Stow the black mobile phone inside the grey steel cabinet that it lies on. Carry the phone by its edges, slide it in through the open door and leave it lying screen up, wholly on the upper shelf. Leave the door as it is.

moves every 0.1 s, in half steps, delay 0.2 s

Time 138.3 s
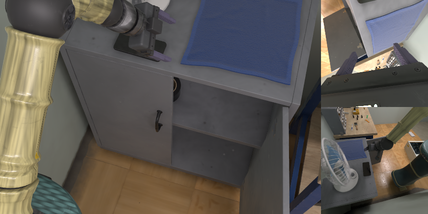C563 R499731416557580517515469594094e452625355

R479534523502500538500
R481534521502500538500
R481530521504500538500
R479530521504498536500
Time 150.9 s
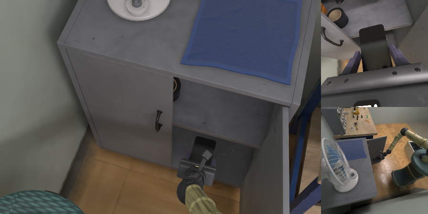C563 R525833371521570569596500471072e522731280

R500536500e500538500
R500538500e500538500
R500536498e500536498
R500536498e500536498
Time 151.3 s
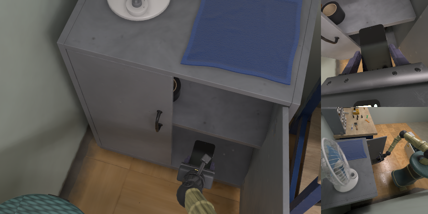C563 R525843371521570569596500471072e522742280

R500534500e500536498
R500534500e500536500
R498536500e500536500
R498534500e500536500
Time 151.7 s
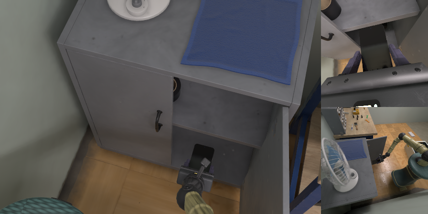C563 R525850371521570569596500471072e522748280

R500536500e500536498
R502534500e500536498
R500532500e500534498
R500526500e502526498
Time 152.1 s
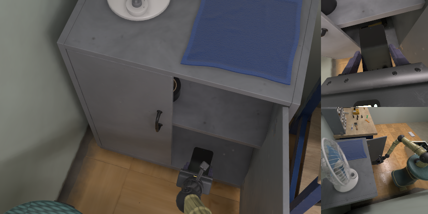C563 R525859371521570569596500471072e522758280

R500518498e500520498
R498510500e500512498
hold
hold
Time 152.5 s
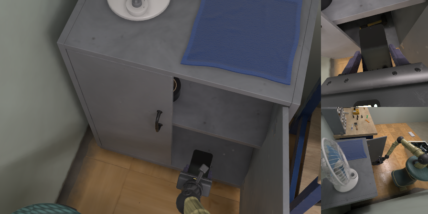C563 R525863371521570569596500471072e522763280

hold
hold
R505500514
R510500533
R517498559
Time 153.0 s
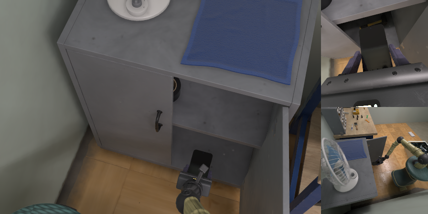C563 R525864371521570569596500471072e522763281

R526498581
R531498596
R531498600
R531496600
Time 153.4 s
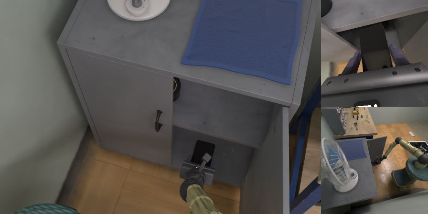C563 R529864383520570569596500471072e522763292

R531496600
R531496600
R531496600
R531498600
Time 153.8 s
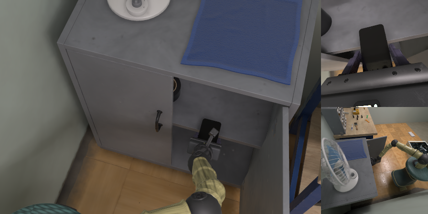C563 R537863408520570569596500471072e516765317

R529500594
R526504579
R521504563
R514506543
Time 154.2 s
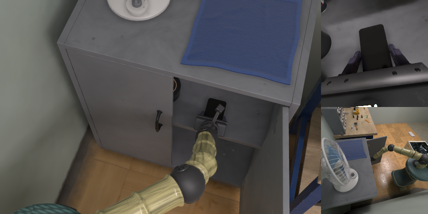C563 R542864427520570569596500472072e509770332

R509504524
R506502508
R502500502
hold
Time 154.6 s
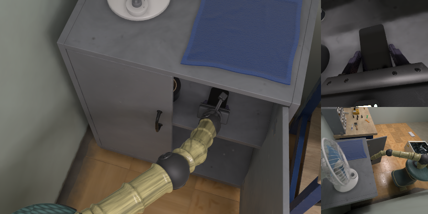C563 R546865437520570568596500471072e500779342

hold
hold
R500502498
R500506500
R500508500
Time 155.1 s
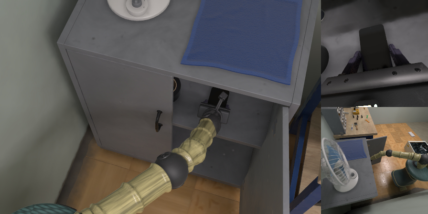C563 R546865437521570569596500471072e500779342

R500506500
R500506498
R500508500
R500508500
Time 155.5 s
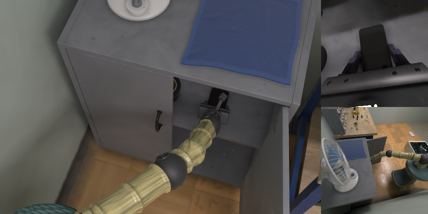C563 R546867437521570569596500471072e499781343

R500508500
R500508500
R500498500
hold
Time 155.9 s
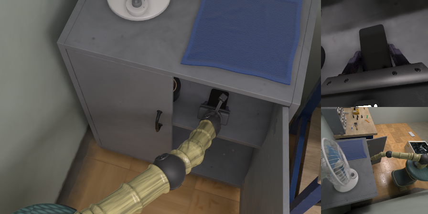C563 R546869437520570569596501471072e498784343

hold
hold
hold
hold
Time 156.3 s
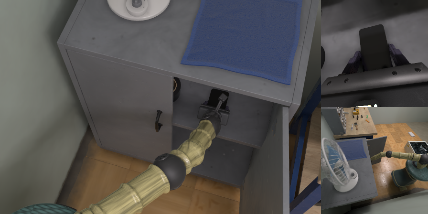C563 R546869437521570569596500471072e498783343

R500500500500500500518
hold
hold
hold
R498494496500500500520
